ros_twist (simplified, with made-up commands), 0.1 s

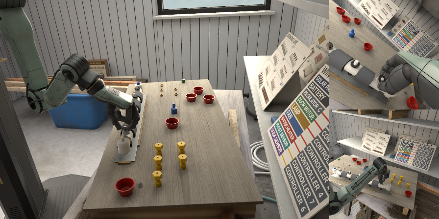R 418 -285 820, 0 0 -100, 97 -24 0, 20, tips 20 35 149, 31 75 150, 8 73 150, -13 50 73. Base. Camera 396 -1098 1264, 19 88 -44, 97 -24 -7

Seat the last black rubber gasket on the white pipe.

twist: {linear: {x: 0.000, y: 0.001, z: -0.048}, angular: {x: 0.00, y: 0.00, z: 0.00}}
gripper: {position: 0.005}
thumb: {thumb_x: 0.000, thumb_y: 0.000, thumb_z: 0.000}
index: {index_x: 0.000, index_y: 0.000, index_z: 0.000}
middle: {middle_x: 0.000, middle_y: 0.000, middle_z: 0.000}
ring: {ring_x: 0.000, ring_y: 0.000, ring_z: 0.000}
cmd_vel: {linear: {x: 0.000, y: 0.000}, angular: {z: 0.00}}
